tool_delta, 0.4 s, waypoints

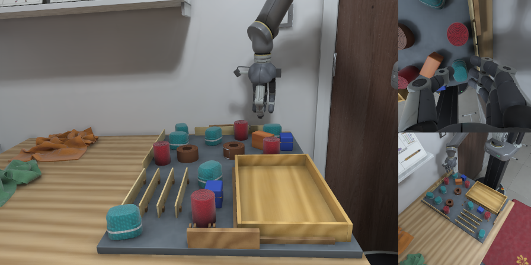R 219 286 1104, 2 100 9, 34 -9 94, 33, tips 0 -36 176, 30 20 178, 0 21 178, -30 21 178. Camera 423, -2 31 95, 100 6 0

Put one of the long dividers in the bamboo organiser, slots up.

R511503500498501477487t500510498i500496500m500495499r500496500
